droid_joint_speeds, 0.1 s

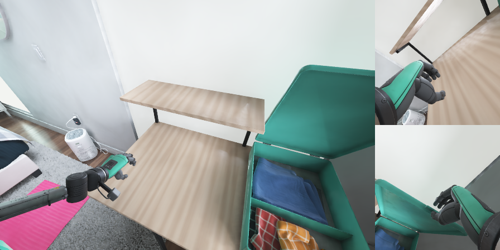R joints 79 95 -44 125 64 -72 48, 448 -405 586, 45 -13 -89, 85 -26 47, 15, tips 15 31 124, 21 61 125, 4 61 126, -13 62 122, -27 64 110. L joints -8 77 -30 117 -15 -23 80, 430 302 135, 37 -2 -93, -90 26 -36, 40, tips 15 -19 124, 21 -74 125, 4 -75 125, -13 -74 122, -28 -77 109. Torso joints 366. Base. Head 6 37. Camera 97 9 675, 77 8 -63, 11 -99 0

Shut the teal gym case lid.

[0.02, 0.04, 0.01, 0.04, 0.04, -0.01, 0.00, 0.87, 0.000, 0.000, 0.000, 0.000, 0.000, 0.000, 0.000, 0.000, 0.000, 0.000, 0.000, 0.000, 0.000, 0.000, 0.000, 0.00, 0.00, 0.00, 0.00, 0.00, 0.00, 0.00, 0.57, 0.000, 0.000, 0.000, 0.000, 0.000, 0.000, 0.000, 0.000, 0.000, 0.000, 0.000, 0.000, 0.000, 0.000, 0.000, 0.000, 0.000, 0.000, 0.00, 0.00, 0.00]
